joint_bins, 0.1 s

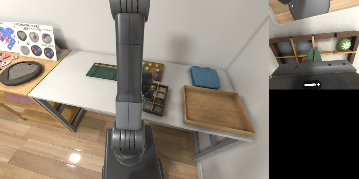R joints 9 37 124 0 18 16, 337 -109 848, 0 0 -100, 41 91 0, 5. Torso joints 476. Base. Camera -92 -8 1512, 63 -6 -77, -10 -100 0

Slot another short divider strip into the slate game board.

127 128 128 128 128 129 47 128 128 128 128
